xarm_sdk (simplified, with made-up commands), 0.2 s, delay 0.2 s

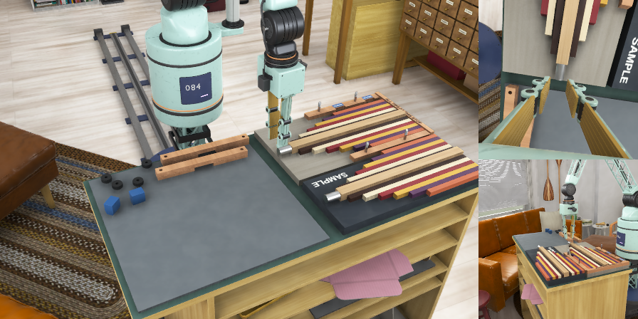R 670 87 98, 0 2 -100, 100 10 0, 36. Camera 1735 -456 927, -74 29 -61, 37 93 0
arm.set_servo_cartesian([669.6, 86.8, 97.7, 179.8, -0.9, 95.7])
arm.set_gripper_position(175)

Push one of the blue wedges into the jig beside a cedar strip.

arm.set_servo_cartesian([677.8, -16.4, 96.9, 180.0, 0.1, 96.4])
